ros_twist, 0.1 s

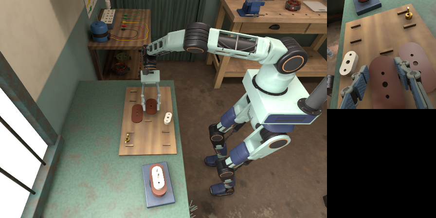R 557 -27 51, -4 74 -67, 100 4 -1, 57. Base. Camera 533 640 814, -4 -65 -76, -100 2 3

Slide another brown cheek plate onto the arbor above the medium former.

twist: {linear: {x: -0.005, y: 0.035, z: 0.135}, angular: {x: 0.00, y: 0.00, z: 0.00}}
gripper: {position: 0.045}
cmd_vel: {linear: {x: 0.000, y: 0.000}, angular: {z: 0.00}}
